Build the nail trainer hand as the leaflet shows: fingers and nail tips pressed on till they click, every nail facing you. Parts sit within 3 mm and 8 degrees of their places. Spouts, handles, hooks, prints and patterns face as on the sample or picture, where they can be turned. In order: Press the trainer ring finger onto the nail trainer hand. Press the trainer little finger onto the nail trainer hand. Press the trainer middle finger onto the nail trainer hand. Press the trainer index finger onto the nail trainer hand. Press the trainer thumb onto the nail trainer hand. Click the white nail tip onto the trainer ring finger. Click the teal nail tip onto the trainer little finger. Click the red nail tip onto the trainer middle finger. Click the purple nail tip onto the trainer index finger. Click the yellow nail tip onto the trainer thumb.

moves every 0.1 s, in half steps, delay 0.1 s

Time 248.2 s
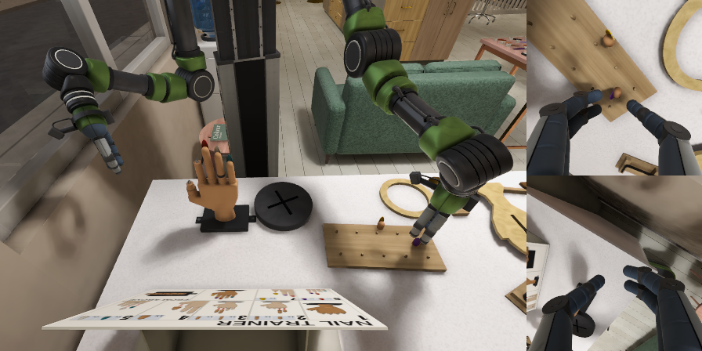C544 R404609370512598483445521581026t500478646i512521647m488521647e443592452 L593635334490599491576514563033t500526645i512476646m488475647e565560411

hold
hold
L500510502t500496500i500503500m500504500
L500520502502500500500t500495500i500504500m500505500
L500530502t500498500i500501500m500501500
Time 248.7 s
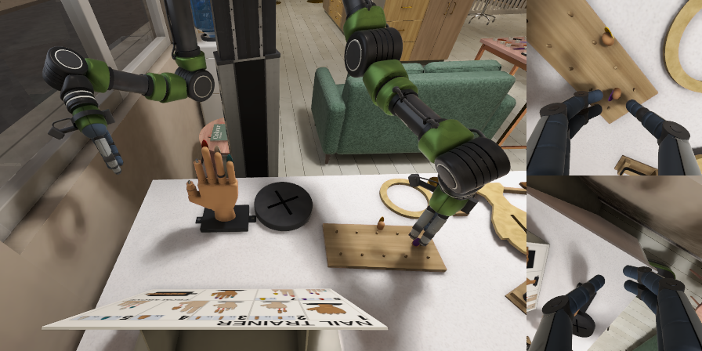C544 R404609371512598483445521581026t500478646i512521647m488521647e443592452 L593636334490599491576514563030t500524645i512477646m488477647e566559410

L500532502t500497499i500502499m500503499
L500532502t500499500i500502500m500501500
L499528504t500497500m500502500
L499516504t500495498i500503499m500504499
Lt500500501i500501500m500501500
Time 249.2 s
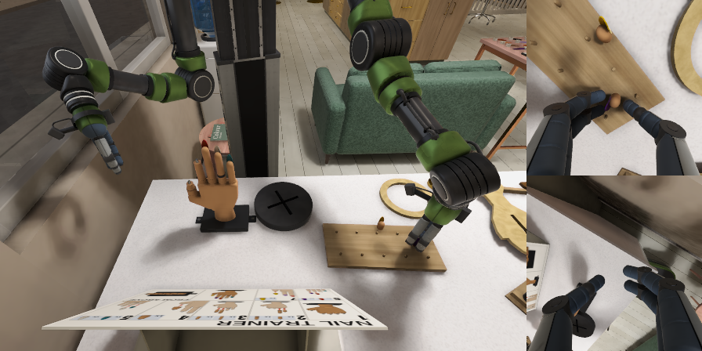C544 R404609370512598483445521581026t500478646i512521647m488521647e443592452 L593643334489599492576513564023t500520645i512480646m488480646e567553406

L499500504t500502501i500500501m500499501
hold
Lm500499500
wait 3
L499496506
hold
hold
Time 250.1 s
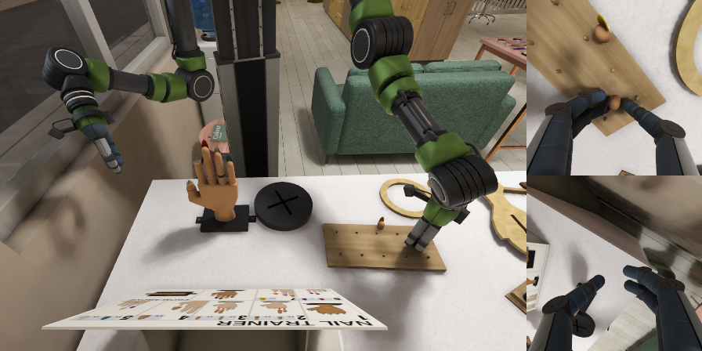C544 R404609370512598483445521581026t500478646i512521647m488521647e443592452 L593644334490599492576513564024t500521646i512480647m488480646e567552405

hold
hold
Lt500495500i500505500m500504500
hold
Lt500495500i500506500m500504500
Lt500495500i500506500m500504500
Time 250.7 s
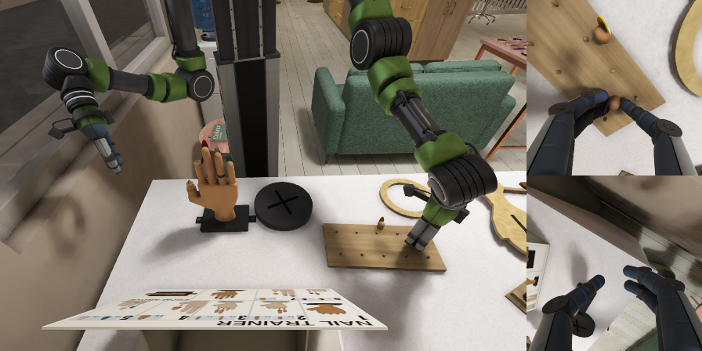C544 R404609370512598483445521581026t500478646i512521647m488521647e443592452 L593644334490599492576513564016t500517646i512484647m488483646e567553406

Lt500495500i500506500m500504500
Lt500495500i500506500m500504501
Lt500500499i500501499m500505500
Lt500488494i500510495m500508496
Lt500476487i500519491m500516492
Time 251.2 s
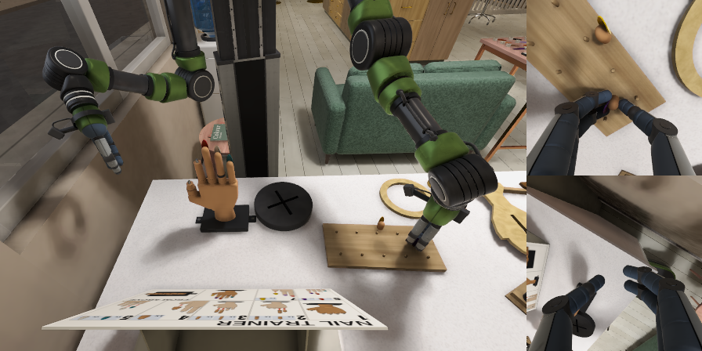C544 R404609371512598483445521581026t500478646i512521647m488521647e443592452 L593644334490599492576513564009t500514646i512488647m488487647e567553406

Lt500472484i500521489m500519490
L501496504t500479489i500517492m500516493
L501484504t500480490
L499472506m500517492
L493454503500504500500
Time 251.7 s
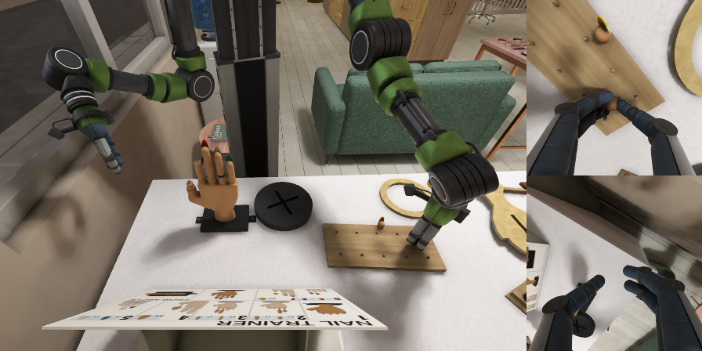C544 R404609370512598483445521581026t500478646i512521647m488521647e443592452 L593643334490599492576513564005t500510644i512490646m488487646e567554406

L483444503502510502500
L460436500504522503500
L433436499506534503500t500479489i500518492m500519491
L405436499508548503500t500478488i500519491m500520490
L385434499507556505500t500475486i500521490m500522489
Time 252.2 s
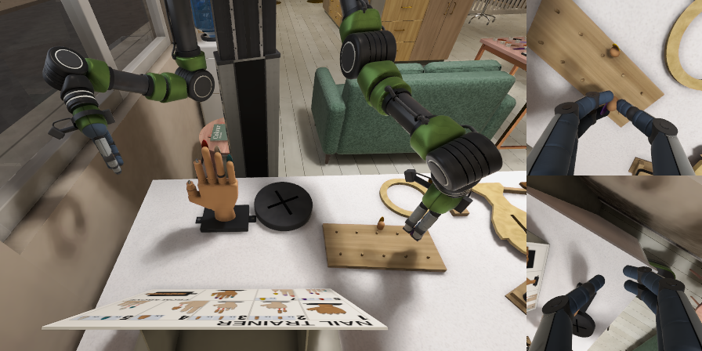C544 R404609371512598483445520581026t500478646i512521647m488521647e443592452 L586631334487599495584513553004t500510644i512490646m488487646e563561411

L372432501507562505500t500473484i500523489m500524488
L366432503505564507500
L363432506505564507500i500521489m500524487
L363432508503564507500i500519490m500525487
L362432512503562505500
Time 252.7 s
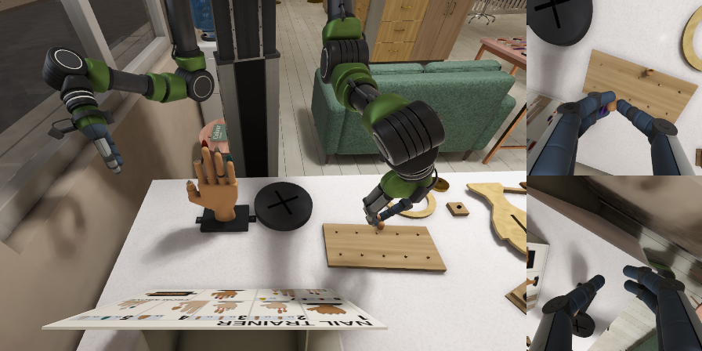C544 R404609371512598483445520581026t500478646i512521647m488521647e443592452 L559617334484599506598515513003t500510644i512493645m488487646e551566414

L362432514501562504500t500475486i500517491m500523488
L362430516501564504500t500478489i500515493m500521490
L361432518499564506500t500480490i500513494m500519491
L363432520499564506500t500481491i500512494m500518491
L364432525497564506500
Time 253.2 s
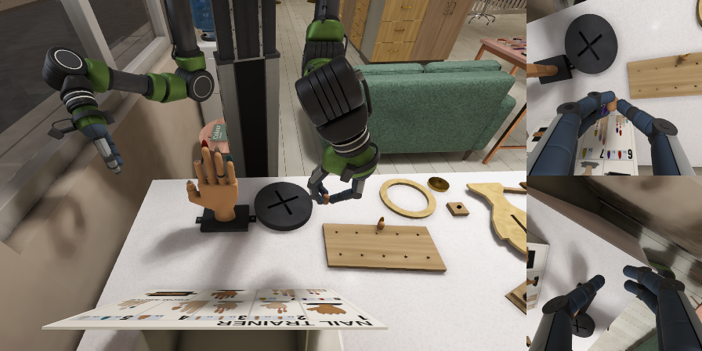C544 R404609370512598483445520581026t500478646i512521647m488521647e443592452 L530603336486598514593518468003t500511644i512493646m488487646e538567417

L364430527497564506500
L364430528495564505500
L364430528495564505500
L365432531495564503500
L367434535493566503500
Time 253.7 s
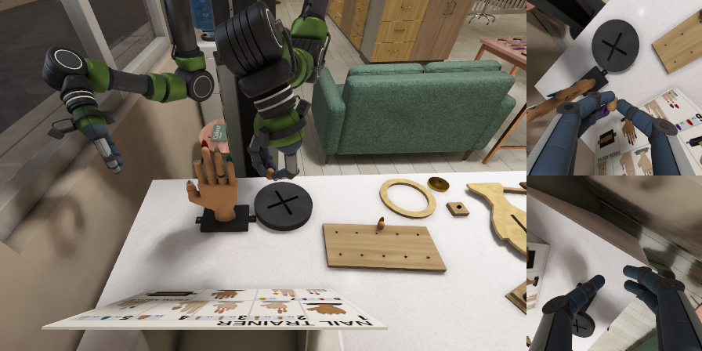C544 R404609370512598483445521581026t500478646i512521647m488521647e443592452 L501589341490598517568519429004t500511644i512492646m488487646e525565418

L366434539493568505500
L369442546491570505500
L374454552493570503500
L387472557493566503500
L406492558496560501500
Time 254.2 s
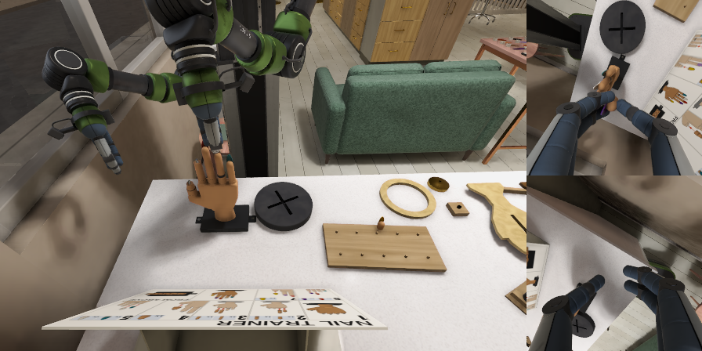C544 R404609370512598483445521581026t500478646i512521647m488521647e443592452 L473577350497599515525515405004t500511644i512492646m488487646e513562421

L434518546498544502500
L460540532498528502500
L485552516
L497554508
L501544504
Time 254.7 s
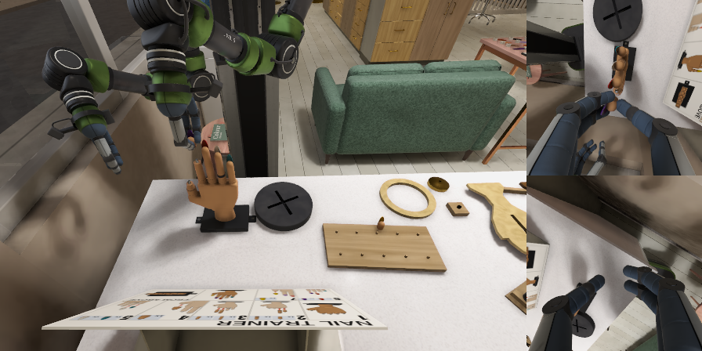C544 R404609371512598483445521581026t500478646i512521647m488521647e443592452 L462583357500599514500514401004t500511644i512492646m488487646e509565427

L502532502t500481491i500512495m500519491
L501520504500500500500t500478489i500514494m500522489
L504508503t500475486i500516492m500524487
L504502503t500476487m500523488
Lt500482491i500512494m500520490
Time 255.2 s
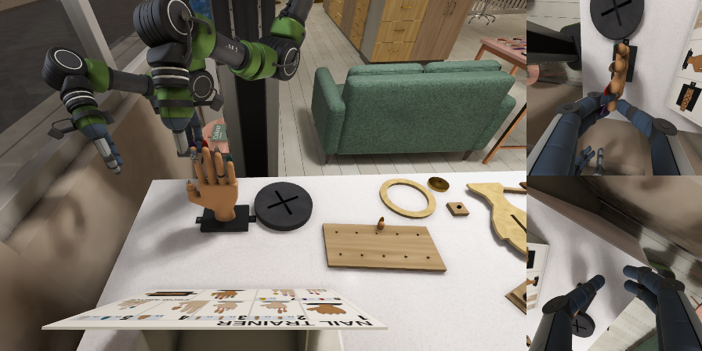C544 R404609371512598483445521581026t500478646i512521647m488521647e443592452 L462588357500599514500514401003t500510644i512492645m488487646e510567429

Li500512495
Lt500480490i500513494m500521490
L504500503500498500500t500476487i500517492m500524487
L506502501500496502500t500473484i500519490m500526485
L506504501499492504500
L508504501499490504500m500526486
L508506501t500474485i500518491
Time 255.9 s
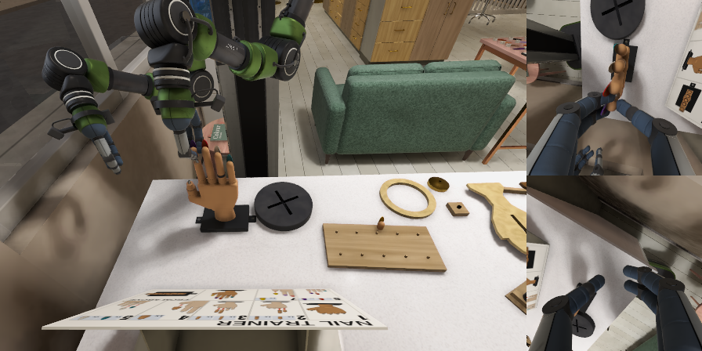C544 R404609371512598483445521581026t500478646i512521647m488521647e443592452 L462589357499599514502514401003t500510644i512493645m488488645e510567429

L506510501
L506516501
L506518503
L506518503
L504518503
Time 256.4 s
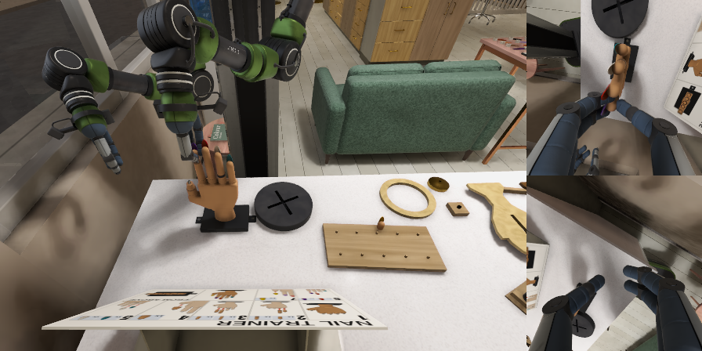C544 R404609371512598483445521581026t500478646i512521647m488521647e443592452 L462590357498599513505514401003t500510644i512493645m488488645e511568430

L504520503
L504522503
L506526503500500500500
L506530503
L506532503t500473483i500520489m500523489
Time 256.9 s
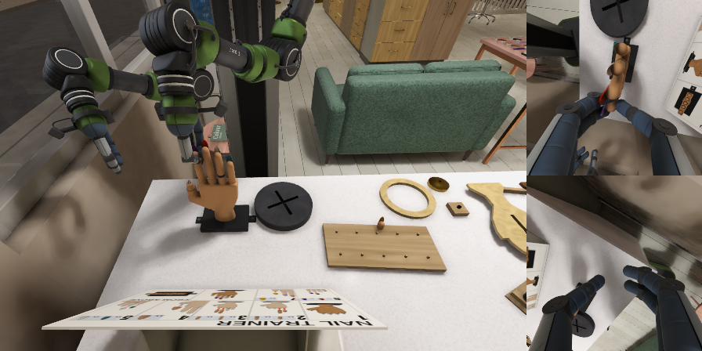C544 R404609371512598483445521581026t500478646i512521647m488521647e443592452 L462592356497599513505513401002t500510644i512493645m488488645e511568430

L506536503
L506540503
L505542505
L505540505
L502500498500500500500
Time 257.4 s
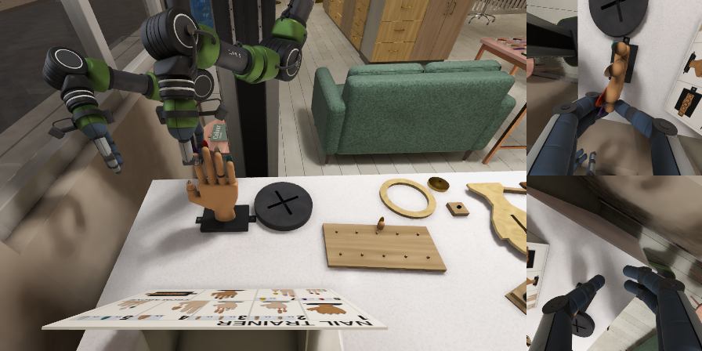C544 R404609371512598483445521581026t500478646i512521647m488521647e443592452 L462593356497599513505513401002t500508642i512492643m488486646e511568430

hold
hold
R502498500 L502502500
hold
hold
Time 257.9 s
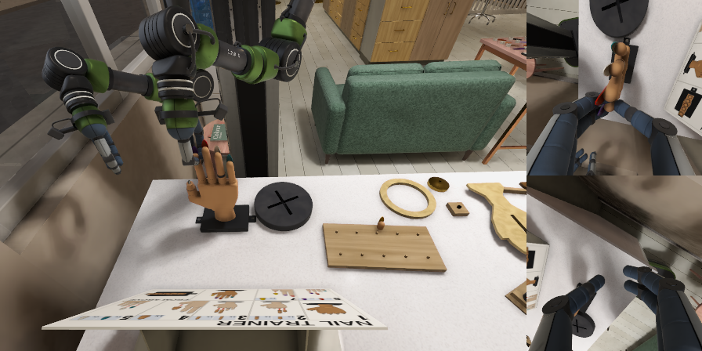C544 R404609371512598483445521581026t500478646i512521647m488521647e443592452 L462593356498599513506513401002t500508642i512491644m488486646e511568430

L502498500
L502494500
hold
hold
hold
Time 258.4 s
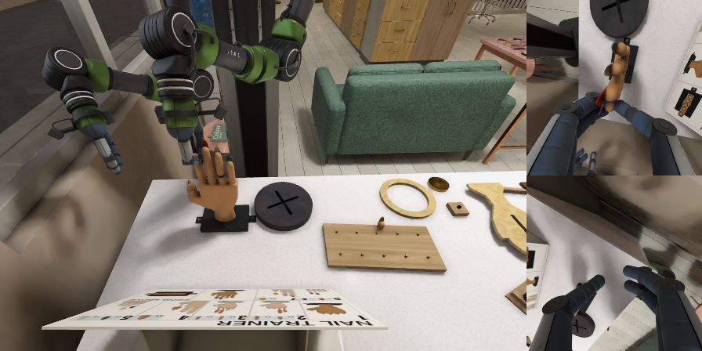C544 R404609370512598483445521581026t500478646i512521647m488521647e443592452 L462593356498599513506513401002t500508642i512491644m488486646e511568430

L502498500
L502502500
L502504500
L502508500
L502512500
L502516500
L502520500
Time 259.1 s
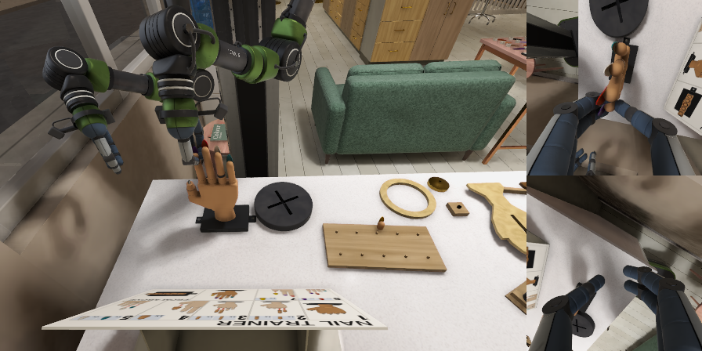C544 R404609371512598483445521581026t500478646i512521647m488521647e443592452 L462593356498599513506513401002t500508642i512492644m488486646e511568430

L502500500500500500500
hold
hold
L502500500
hold
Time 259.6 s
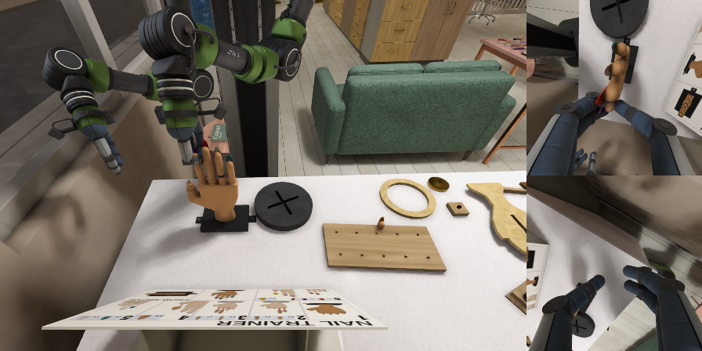C544 R404609371512598483445521581026t500478646i512521647m488521647e443592452 L462593356498599513506513401002t500508642i512491644m488486646e511568430

hold
L502498500
hold
L502496500
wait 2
L504498499505494509500
L506498499510486516500
L506498499510486516500
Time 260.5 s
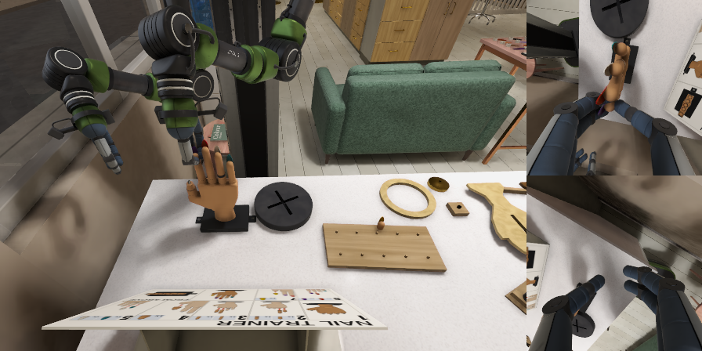C544 R404609371512598483445521581026t500478646i512521647m488521647e443592452 L462593356498599514506514401002t500508642i512492644m488486646e511568430

hold
hold
hold
L502498502500500500500
hold
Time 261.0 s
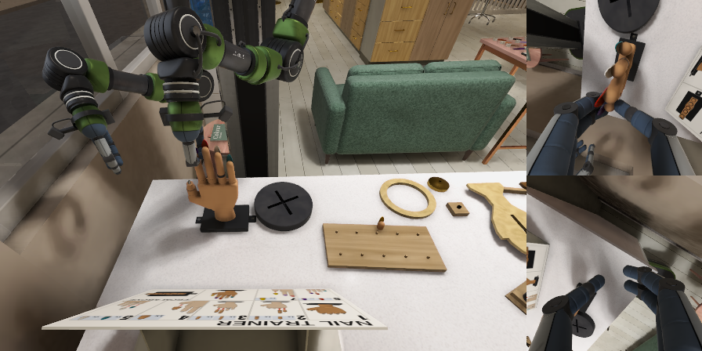C544 R404609371512598483445521581026t500478646i512521647m488521647e443592452 L462593356491598518511519402002t500508642i512492644m488486646e512568428

hold
hold
L502498502500500500500
hold
hold
hold
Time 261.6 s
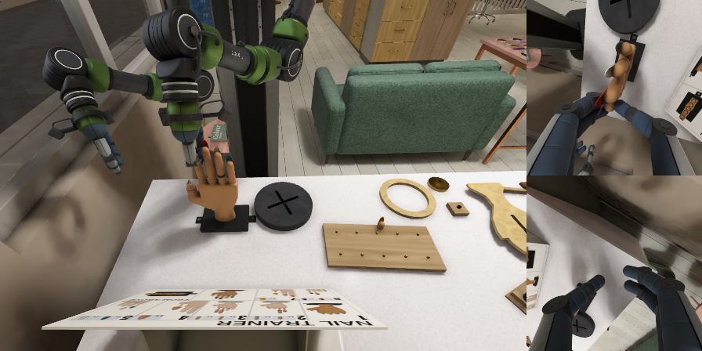C544 R404609371512598483445521581026t500478646i512521647m488521647e443592452 L462593356492598518512519403002t500508642i512492644m488486646e512567428

Rt500501500i500499500m500499500 Lt500476486i500520491m500524489
Lt500488494i500510496m500512495
Lt500501500i500501500m500500501
Lt500501500i500498500m500499500
Lt500502500i500497500m500498500
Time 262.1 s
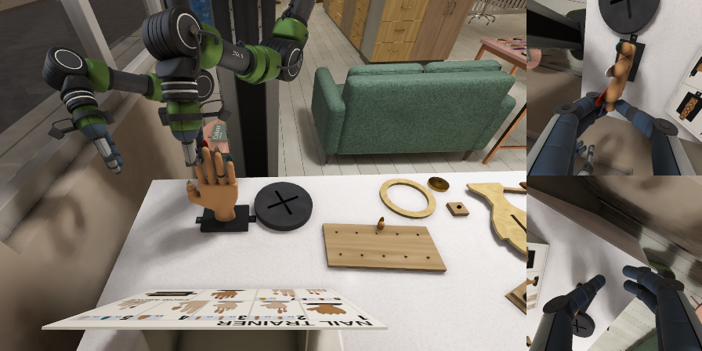C544 R404609371512598483445521581024t500479646i512520646m488520646e443592452 L462593356492598518512519403005t500510643i512491644m488484647e512567428

Lt500502499i500496500m500497499
Lt500507500i500492501m500495499
Lt500508501i500489502m500495499
Lt500507502i500486503m500495499
Lt500505502i500485504m500497500
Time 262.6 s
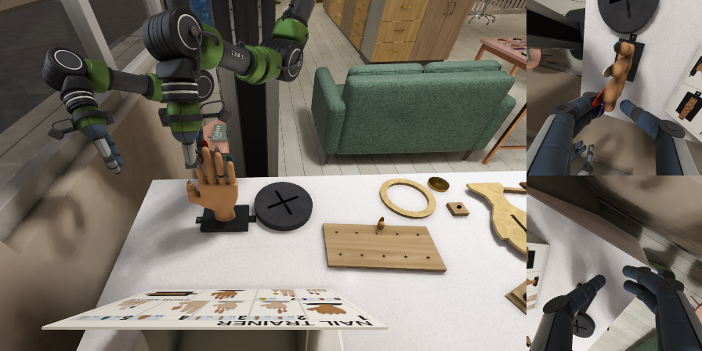C544 R404609370512598483445520581024t500479646i512520646m488520646e443592452 L462593356492598518512519403018t500518643i512487644m488479646e512567428

L501498506i500487504m500500501
R504498501498498502500 L501490504500500502500t500502501i500499501m500502501
R507498495497494504500 L502480500499500504500i500504499
R514496488495486507500 L504462499i500505499
R521494481492480511500 L504448501
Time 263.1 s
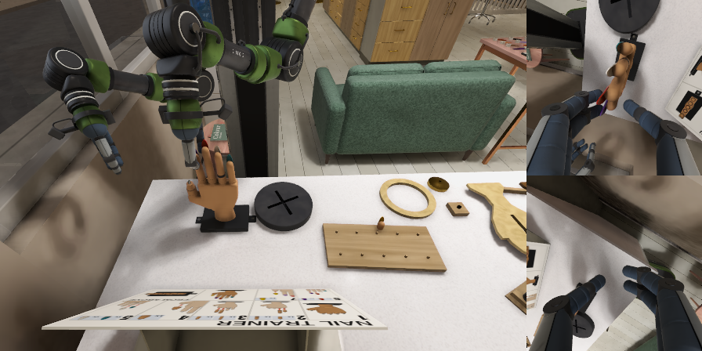C544 R404609370511598482443521580024t500479646i512520646m488520646e443592452 L462591356490598518511519403027t500522645i512477647m488479647e512567428

R531492473487470516500 L508436511500492502500
R538490466482464521500 L516428525501482504500
R548488455477454527500 L538430541501468506500
R557486447475446530500 L567438551503454509500
R565486440472438536500 L601462549499450506500
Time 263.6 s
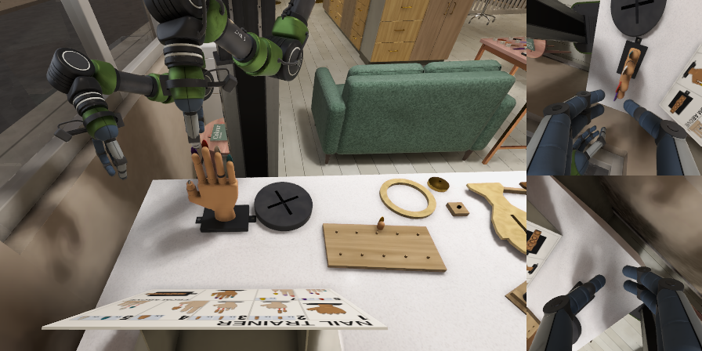C544 R411608362503596474423519561024t500479646i512520646m488520646e443592452 L466578359485598517522520404026t500522645i512479647m488479647e512566427

R571484435470434538500 L627488539495452503500
R574484431467430539500 L646514526492458499500
R576484431465430539500 L651528518490464496500
R576484433465428539500 L651534518491466492500
R575486435465430539500 L650534522492466489500
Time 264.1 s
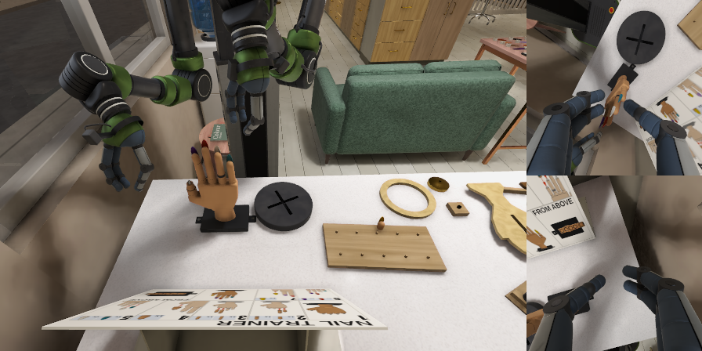C544 R425605347495588452401502515024t500479646i512520646m488520646e442592450 L492578365480598506550516415026t500522645i512479647m488479647e524576434

R577486438465430539500 L649532528494464487500
R577486440465430539500 L649530532494462487500
R578486442465428539500 L648526538496458487500
R580486444467428539500 L647524544496456485500
R581488448467428539500 L646520550498456486500
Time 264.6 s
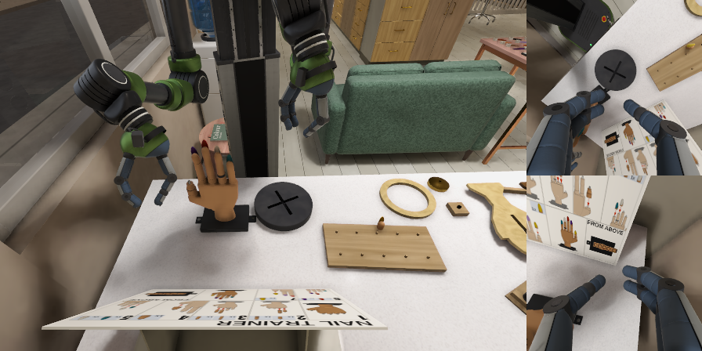C544 R441602333502572431410472468024t500479646i512520646m488520646e441591445 L523584371487599497573508432026t500522645i512479647m488479647e537584445

R583490453468428537500 L643518554499456484500
R584492457468428537500 L643514558501458482500
R587494462466428537500 L640512559501458482500
R588498468468428537500 L640510563501458482500
R592498472466428537500 L637508567499456480500
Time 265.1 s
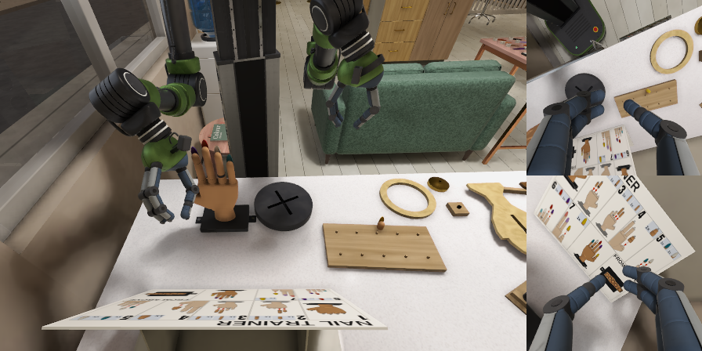C544 R459600323523558422447440440024t500479646i512520646m488520646e441591437 L553588382499600495590498457026t500522645i512479647m488479647e545589456

R592502481468426535500 L633506568499458480500
R595504487466426535500 L623504567501458480500
R596508493466426535500 L611504563501462482500
R598510498466428535500 L596502556501468484500
R597514504466428535500 L577500547500474486500
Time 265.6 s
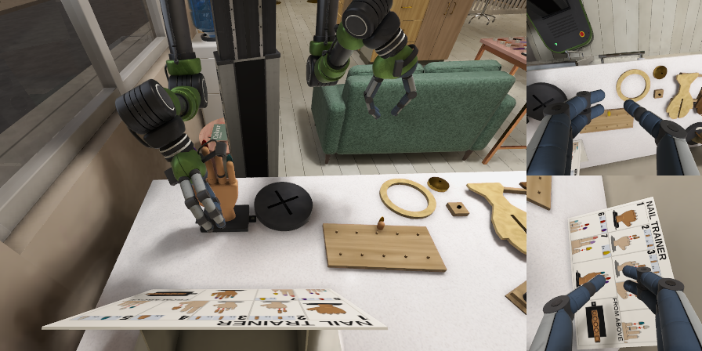C544 R479601319550549428498418443024t500479646i512520646m488520646e444589431 L580589395513599496598486485026t500522645i512479647m488479647e550591466

R596518509466426535500 L563500539500478488500
R597520514466426535500 L544500527502484490500
R597522516466426535500 L531500519501488494500
R596524520468426533500 L518500513501494496500
R594524521468426533500
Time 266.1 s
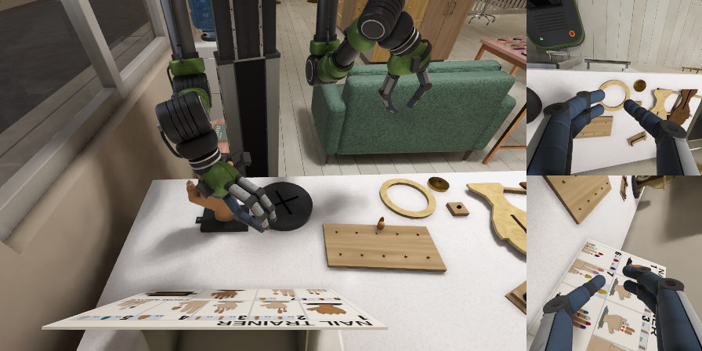C544 R500605321571549449542413475024t500479646i512520646m488520646e448588426 L591589402520598499598480499026t500522645i512479647m488479647e550591470

R593526523468426533500
R593526525468426533500
R593526525468426533500
R593526525468424533500
R593526525468424533500
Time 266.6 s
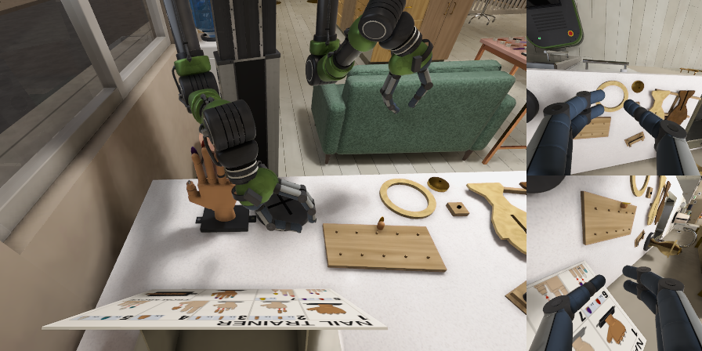C544 R520611326578559478563426523024t500479646i512520646m488520646e454586421 L592589402521598499598479499026t500522645i512479647m488479647e550591470

R593526525470424534500
R593528527471426532500
R591528527471426532500
R589528529471426532500
R587528528470424534500
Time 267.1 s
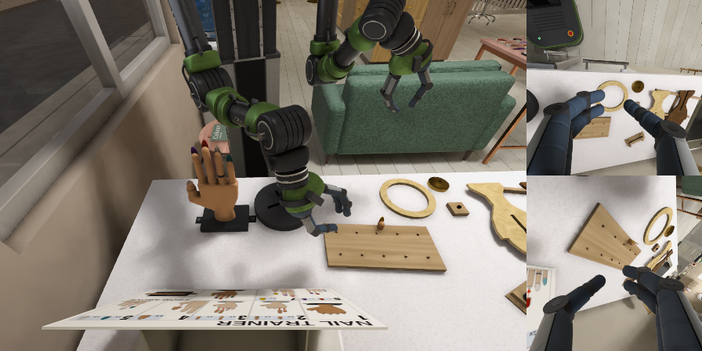C544 R540618332567574504551450570024t500479646i512520646m488520646e464582415 L592589402521598499598479499026t500522645i512479647m488479647e550591470

R584528530470426536500
R582528530470426536500
R580528529468426533500
R578528531468426533500
R574528530468426533500
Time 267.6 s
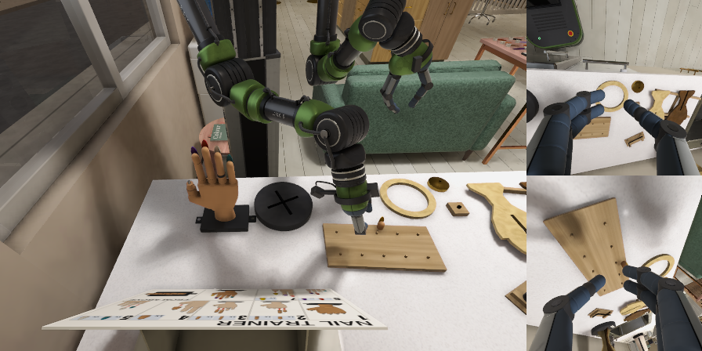C544 R557624338540590516514477596024t500479646i512520646m488520646e478575411 L592589402521598499598479499026t500522645i512479647m488479647e550591470

R572526532468428535500
R566524531470432534500
R560522530473438530500
R550520526476448524500
R541520523479456519500
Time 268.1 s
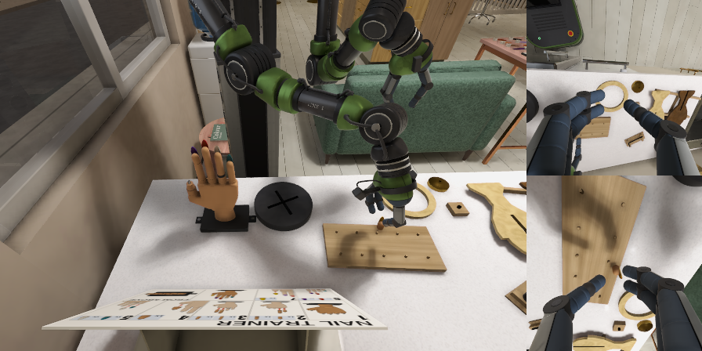C544 R571630344510599508468495595024t500479646i512520646m488520646e491566410 L592589402521598499598479499026t500522645i512479647m488479647e550591470

R528522517484466514500
R516522513490478509500
R507520507495488505500
hold
hold
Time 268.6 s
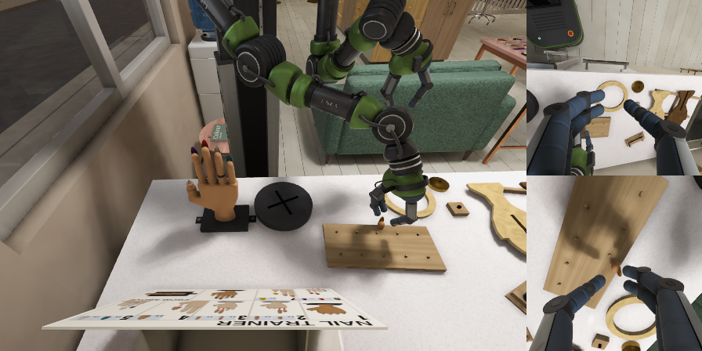C544 R576635346500600500450500587024t500479646i512520646m488520646e498562411 L592589402521598499598479499026t500522645i512479647m488479647e550591470

hold
hold
hold
L496498501
R494498501 L494498499
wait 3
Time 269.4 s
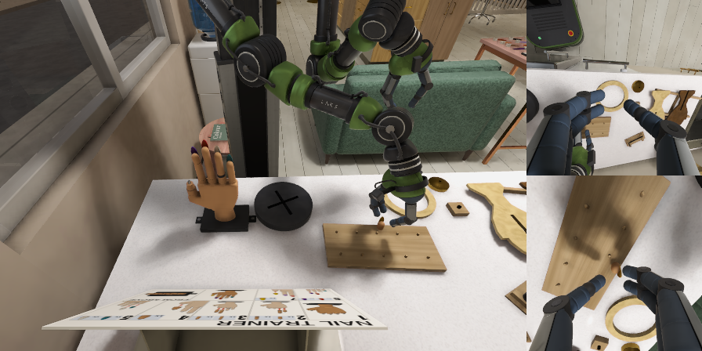C544 R576635346500600500450500587024t500479646i512520646m488520646e498562411 L592589402521598499598479499026t500522645i512479647m488479647e550591470

hold
R498508502
R496518501500498500500
R496528501
R496532501500496500500
R498532502
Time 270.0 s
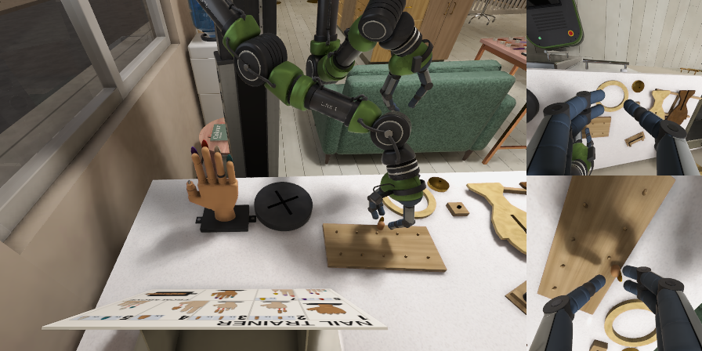C544 R575639346500600500449500586024t500479646i512520646m488520646e498561411 L592589402521598499598479499026t500522645i512479647m488479647e550591470

R498526502
R496516501
R495508503
hold
hold
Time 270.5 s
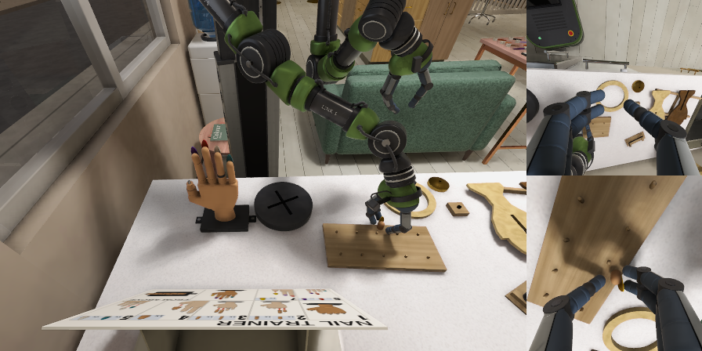C544 R575643346500600500448500586024t500479646i512520646m488520646e500559409 L592589402521598499598479499026t500522645i512479647m488479647e550591470

hold
Rt500505500i500496500m500496500
Ri500495500m500495500
Rt500506500i500495500m500495500
Rt500506500i500495500m500495500
Rt500506500i500495500m500495500
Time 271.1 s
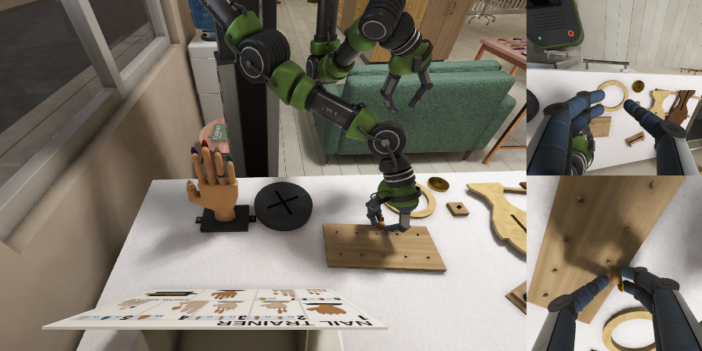C544 R575644346500600500448500586013t500485646i512515647m488515647e500559409 L592589402521598499598479499026t500522645i512479647m488479647e550591470

Rt500506500i500495500m500495500
Rt500500499i500494500m500500499
Rt500502499i500498499m500498499
Rt500514494i500490496m500490496
Rt500526487i500483492m500482493
R498494502i500482492m500482492
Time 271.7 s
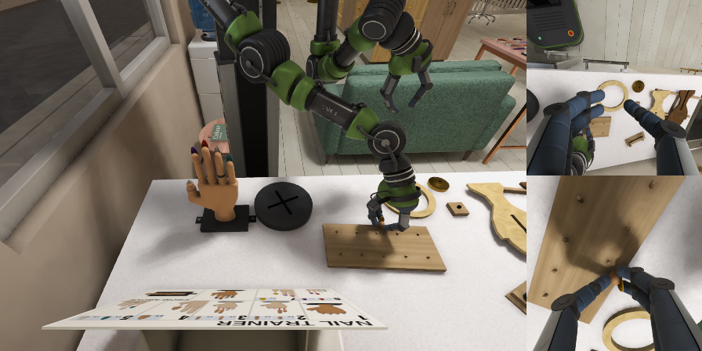C544 R575644346500600500448500586007t500488646i512512647m488512646e500559409 L592589402521598499598479499026t500522645i512479647m488479647e550591470

R498484502i500482491m500481492
R496470501500502498500i500481491m500480491
R492458499503508496500
R486452498506516491500t500523487i500480490
R477458492510528485500m500479490
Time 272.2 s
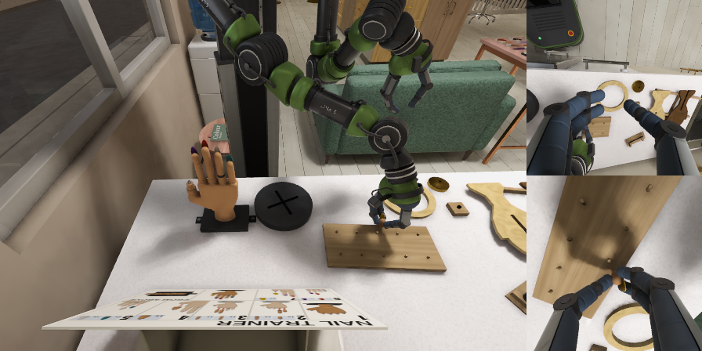C544 R575640346500600501449500586004t500490645i512511647m488512646e498561410 L592589402521598499598479499026t500522645i512479647m488479647e550591470

R467468491516542478500t500524486
R460476487521556471500i500479490
R454478486524564467500t500525485i500479489m500478489
R449480488524570463500i500478489
R445480487525572461500t500525485m500477489
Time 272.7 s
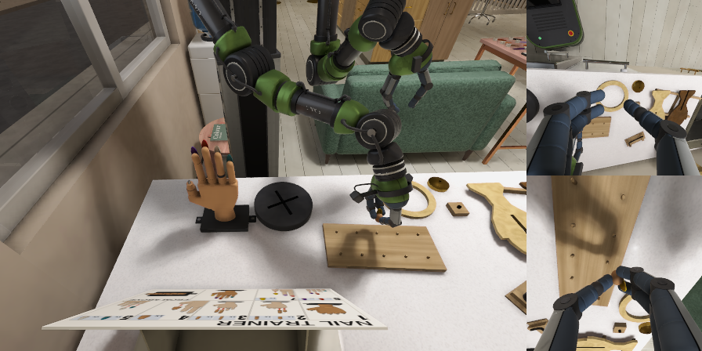C544 R570633344518598509478495597004t500491645i512511646m488512646e490569412 L592589402521598499598479499026t500522645i512479647m488479647e550591470

R443482487525574461500t500526484i500477488
R441482486525576461500m500476488
R441482488524576463500t500527484i500476488
R439482490524576463500i500476487m500475487 L498500502
R439482490524576463500t500527483i500475487
